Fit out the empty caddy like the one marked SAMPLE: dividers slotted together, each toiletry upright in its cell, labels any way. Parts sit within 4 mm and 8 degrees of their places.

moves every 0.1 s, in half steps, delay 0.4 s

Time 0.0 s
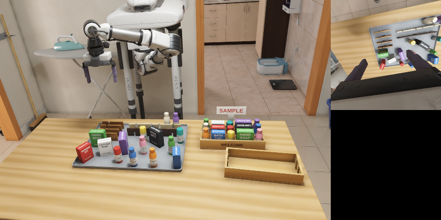C529 R421617534500600501600500491110e499590565

hold
R500496500
R500484500e500484500
R500468500e500468500
R500456502e500458500
R500448500e498454502
R500452500e498456502
R500460500e500460500
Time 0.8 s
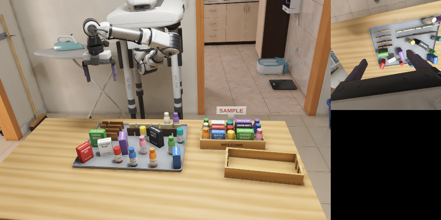C529 R421615534500600501600500491110e499589565

R500460500e500460500
R500460500e500460500
R500460500e500460500
R500460500e500460500
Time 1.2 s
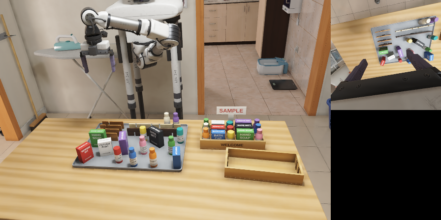C529 R421604534500600501600500491110e499579565

R500462500e500460500
R500468500e502464498
R500478500e504470499
hold
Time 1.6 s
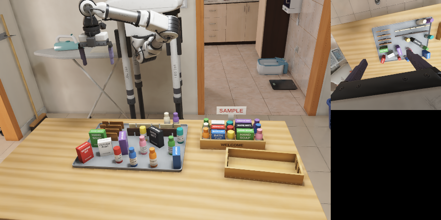C529 R421595534500600501600500491110e499570565

hold
hold
hold
hold
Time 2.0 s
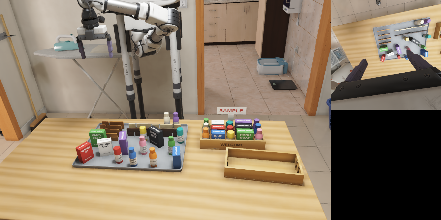C529 R421589534500600501600500491110e499562565

B501500501
B504502508
B510506520
B518510533
B524514544
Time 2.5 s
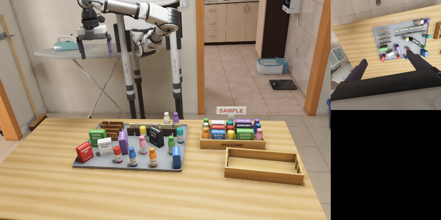C529 R421589534500600501600500491110e499562565

B529517554
B532519562
B535521568
B537523572
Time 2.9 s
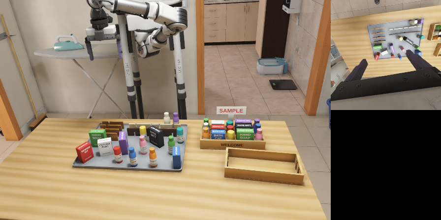C529 R435589525500600501600500498110e508562563

B538524573
B538523572
B536522570
B533520565
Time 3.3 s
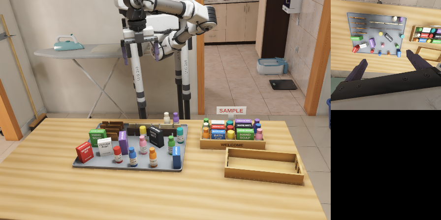C529 R476589507500600501598500518110e539562558

B530518558
B526515549
B520511538
B514508526
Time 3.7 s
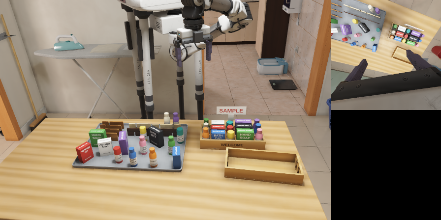C529 R526590497500600501592500539110e576562560

B507504514
hold
hold
hold
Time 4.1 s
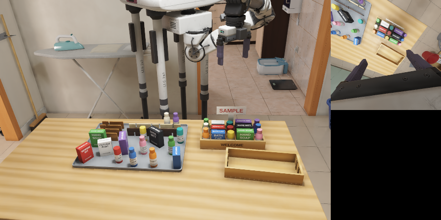C529 R558590496499600501586500551110e601562566

hold
hold
R481514507500496500460
R457530518500490500460
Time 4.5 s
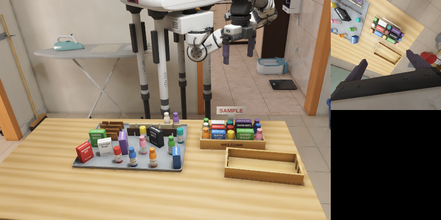C529 R561589496500600501585500552110e605562568

R438546525500484500460e508524485
R427554530500480500500e507526479
R421558531500480502500e499514480
R418558533500480502460e498524469
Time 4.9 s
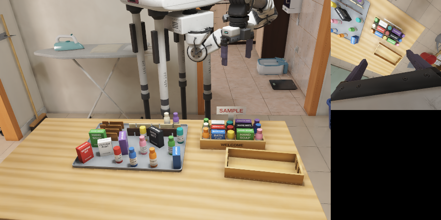C529 R558592497500600501584500554110e605562568

R418556533500482502460e493522465
R421558531500482502460e488522458
R421558531500480500465e485524451
R420558533500480502500e480532445
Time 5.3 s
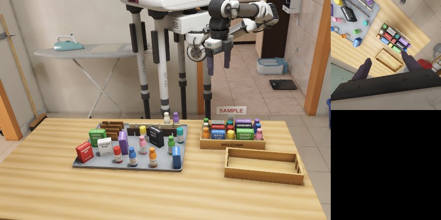C529 R542603504500600500575500566077e606566565

R420558533500480502500e474532442
R419558531500480502500e466520443
R419556531502480500500e459526435
R420556533502480500500e453524437
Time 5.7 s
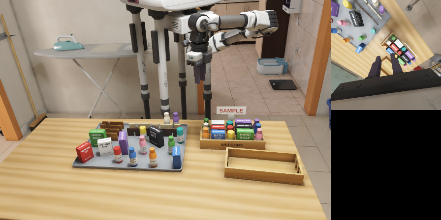C529 R525616511500600500565500576021e603571555

R420558533500480502500
R421558531500480502500e440516443
R420558533500480500500e432534436
R420558533500480500500e426528441
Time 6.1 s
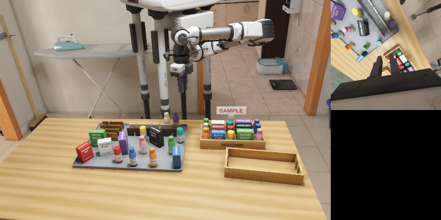C529 R507629518500600501552499585020e596576542

R420558533500480502500e422510452
R420558533500480502500e417504458
R423560531500480502500e413512461
R425564530500480502500
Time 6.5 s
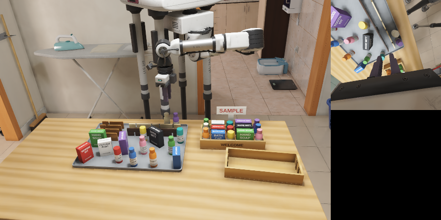C529 R490642526501600501539499592020e582581529

R430568526500482502500
R436568525500484502500
R457556518500490500500
R477542509500494500500
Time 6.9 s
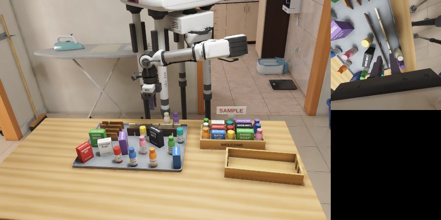C529 R473655533500600500524500597020e563583519

R490524503
R496512501
hold
R500502500
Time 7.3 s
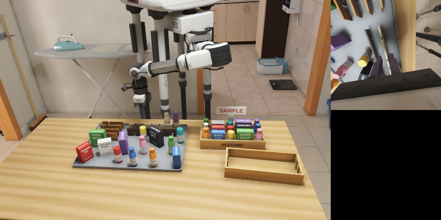C529 R461669538501600500514499599020e546589513

hold
hold
hold
R507516497
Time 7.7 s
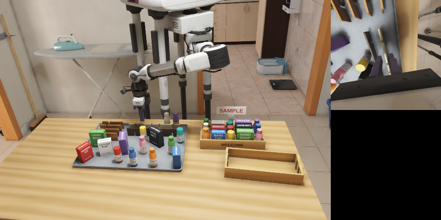C529 R460671538500600500513500599020e544591513

R511532494500502500500
R513540494
R509542493
R505536497
R502526500500502500500
R500512500
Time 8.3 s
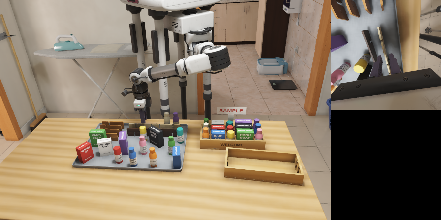C529 R461675537500600500514500599020e545593512

hold
R500500500
R500500500500500500479
hold
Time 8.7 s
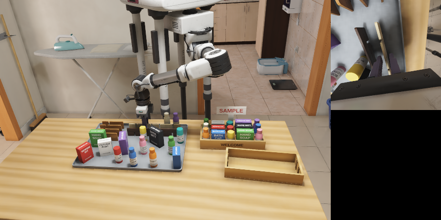C529 R463683537500600500515500599020e545597512

hold
hold
hold
hold
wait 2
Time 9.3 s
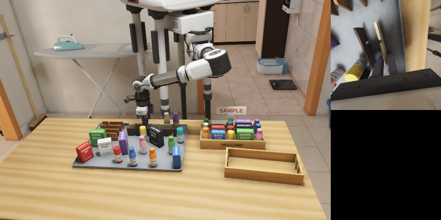C529 R462683537500600500515500599006e545597512

R500472500
R500440500
R500414500
R502400498
R520406487
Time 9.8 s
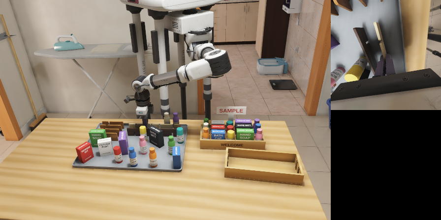C529 R463682537500600501515499599004e545597512

R544424472
R569454455
R585480446500502500500
R591494440
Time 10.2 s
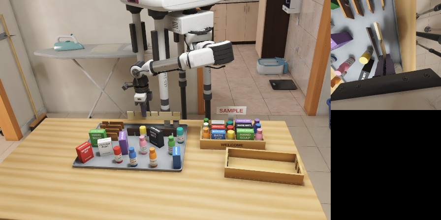C529 R463663536500600500515500599004e548588514

R593498441500502498500
R593502441
R593504441498502498500
R594504439
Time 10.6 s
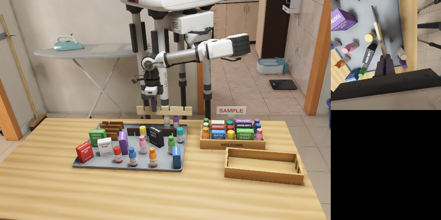C529 R479654526499600500516500599004e566583520

R594502439
R593502441500502498500
R593504441
R593504441e543520539
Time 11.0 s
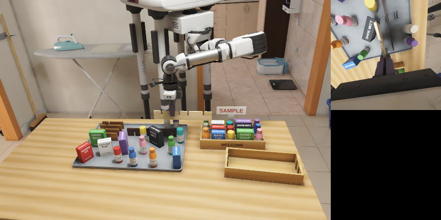C529 R499655513500600500518500598004e585585529

R591502440498502500500
R591502440
R593502441500502498500
R593504441
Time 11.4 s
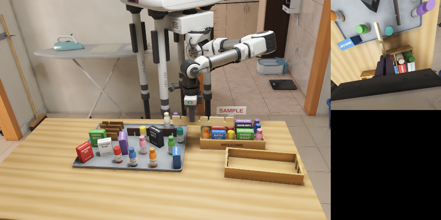C529 R519655499500600500519500598004e598588539

R591504440
R593508441498502500500
R591512440
R589522442498502498500
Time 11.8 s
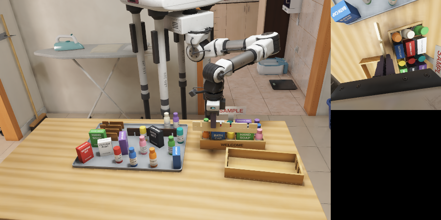C529 R539656486500600500520500598004e605591546

R582532447
R558538464
R529536480
R511526492
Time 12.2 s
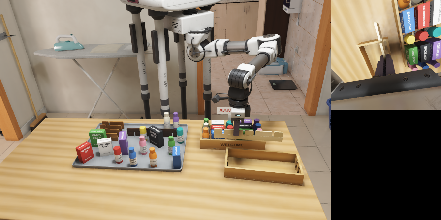C529 R559658473499600500522500598004e608595549

R503514496
R500506498
hold
R500500500
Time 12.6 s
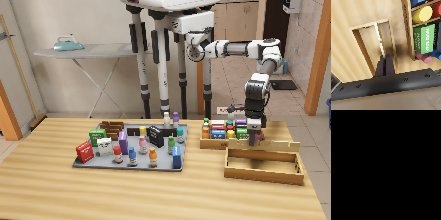C529 R570666466500600500522500598004e608599548

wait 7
R498500500
hold
hold
hold
R497508495502502500500
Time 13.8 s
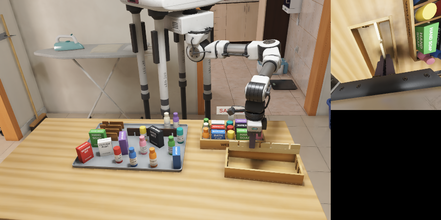C529 R570667466500600500522500598004e608600548

R493516491502504500500
R495514491
R499508494
R498502498
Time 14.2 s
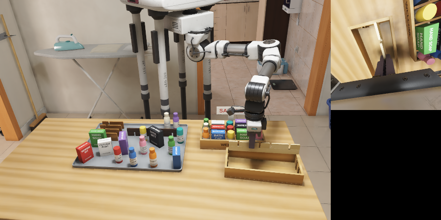C529 R570668465500600500522500598004e608600548

hold
hold
hold
hold
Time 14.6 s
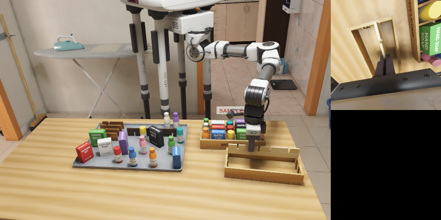C529 R569670464500600501524499597004e606602545

R500500500500500502500
R500502500499500504500
R500502500501500506500
R500502500501500506500
R500502500501500504500
R500502500501500504500
R502502500501500504500
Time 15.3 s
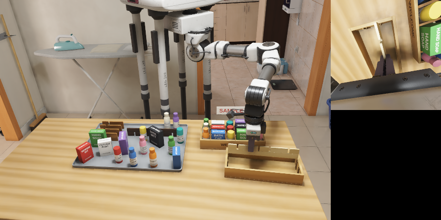C529 R569670464499600500524500597004e607603546

R506502499
R504504499
R502508500498500498500
R500510500497500493500
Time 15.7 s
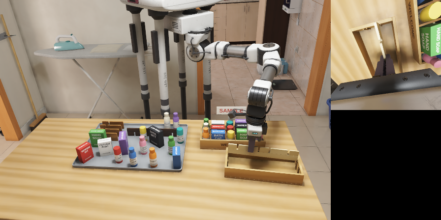C529 R569671464495600501524500597004e607604546

R500510500499500494500
R500510500499500494500
R500510500
R500510500498500498500
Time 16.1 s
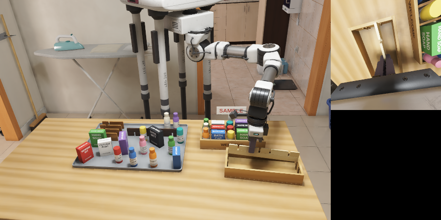C529 R570672464494600501524500597004e607605546

R500512500500500498500
R500512500500500498500
R500512500
R500512500
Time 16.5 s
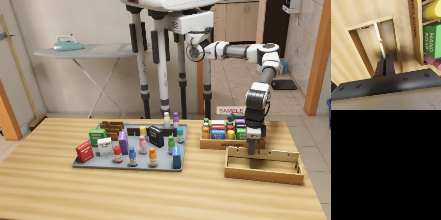C529 R569674464499600500524500597004e607604546

R500512500
R500510500
R500510500
R500510500
